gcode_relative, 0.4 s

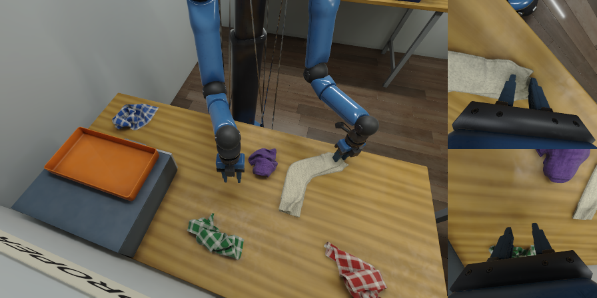R 553 -203 128, 14 3 -99, 24 97 6, 40. L 488 296 15, 0 -3 -100, -8 100 -3, 29. Base. Camera 900 -262 885, -54 5 -84, 16 99 -4

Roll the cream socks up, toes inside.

T2 G91 G1 X0.3 Y-0.1 Z-0.5 A0.0 B0.0 C0.0 S25.8
